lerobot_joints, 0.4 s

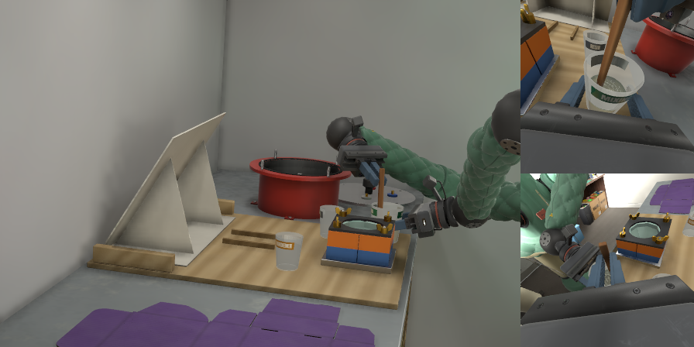R joints 35 72 -14 103 -33 93 -66, 619 -464 155, -18 91 -36, 98 20 1, 11. L joints 117 -15 -112 106 31 -72 -60, 601 -449 51, 82 -47 -32, -50 -87 0, 67. Torso joints 459. Base. Camera 1299 1448 576, -20 -96 -21, -98 19 7
{"right_j1.pos": 34.8, "right_j2.pos": 72.0, "right_j3.pos": -14.3, "right_j4.pos": 102.7, "right_j5.pos": -33.3, "right_j6.pos": 92.7, "right_j7.pos": -66.1, "right_grip.pos": 10, "left_j1.pos": 116.5, "left_j2.pos": -15.2, "left_j3.pos": -111.9, "left_j4.pos": 106.1, "left_j5.pos": 30.8, "left_j6.pos": -72.0, "left_j7.pos": -60.4, "left_grip.pos": 61, "t1.pos": 458.9, "forward.pos": 0.0, "left.pos": 0.0, "turn_left.pos": 0.0}

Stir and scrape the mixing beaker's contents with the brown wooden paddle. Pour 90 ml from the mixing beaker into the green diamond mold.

{"right_j1.pos": 21.0, "right_j2.pos": 81.6, "right_j3.pos": -6.6, "right_j4.pos": 107.1, "right_j5.pos": -26.7, "right_j6.pos": 89.0, "right_j7.pos": -73.1, "right_grip.pos": 0, "left_j1.pos": 116.5, "left_j2.pos": -15.1, "left_j3.pos": -111.9, "left_j4.pos": 106.1, "left_j5.pos": 30.8, "left_j6.pos": -72.0, "left_j7.pos": -60.4, "left_grip.pos": 58, "t1.pos": 458.8, "forward.pos": 0.1, "left.pos": 0.0, "turn_left.pos": 0.1}
